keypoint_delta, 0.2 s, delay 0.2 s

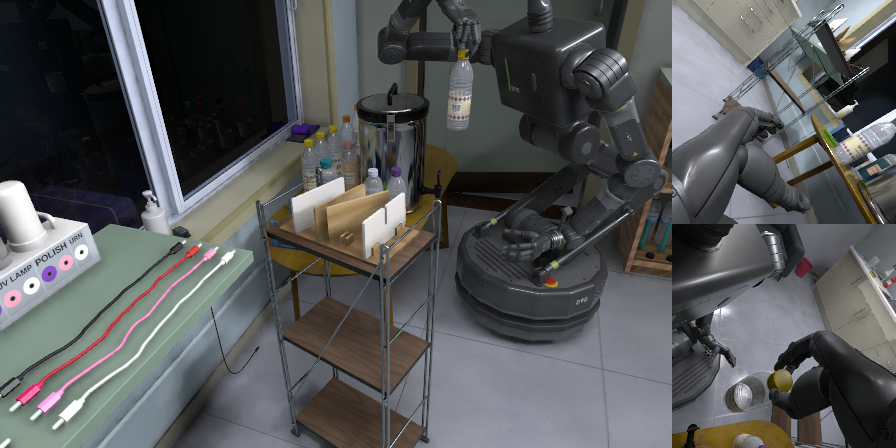R 346 284 1405, 0 100 0, 59 0 -81, 22, tips 16 28 124, 24 64 125, 7 66 125, -10 43 56, -22 41 51. L 501 859 1300, -94 0 34, 34 1 94, 96, tips 15 10 123, 21 -104 125, 3 -103 125, -13 -104 122, -28 -101 104. Base. Camera 1278, -3 51 86, 100 6 0

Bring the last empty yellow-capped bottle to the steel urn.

R501500500508500488490500512t503532487i497485495m499484493r500500500l501499501 L500500500501500500501500500t500499500i500500500m500500500r500500500l500498499 B496500472
